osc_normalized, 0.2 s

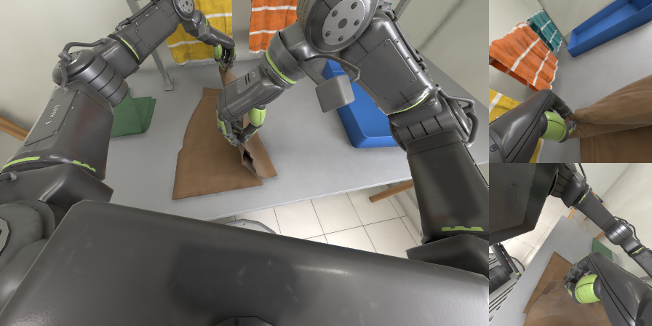R 287 52 230, -1 -3 -100, -25 97 -2, 0, tips 16 47 121, 21 58 126, 5 55 125, -13 51 122, -28 52 109. L 668 183 126, 1 -3 -100, -66 75 -3, 0, tips 14 -43 122, 16 -58 125, 4 -57 126, -13 -51 121, -27 -52 109. Base. Head 10 62. Camera 87 12 507, 46 8 -88, 17 -98 0

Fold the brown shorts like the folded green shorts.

[-0.045, 0.132, -0.070, -0.016, 0.002, -0.001, 1.00, 0.000, 0.000, 0.000, 0.000, 0.000, 0.000, 0.000, 0.000, 0.000, 0.000, 0.000, 0.000, 0.000, 0.000, 0.000, -0.012, 0.044, -0.032, -0.049, -0.020, -0.025, 1.00, 0.000, 0.000, 0.000, 0.000, 0.000, 0.000, 0.000, 0.000, 0.000, 0.000, 0.000, 0.000, 0.000, 0.000, 0.000, 0.000, 0.000, 0.000, 0.000, 0.000]
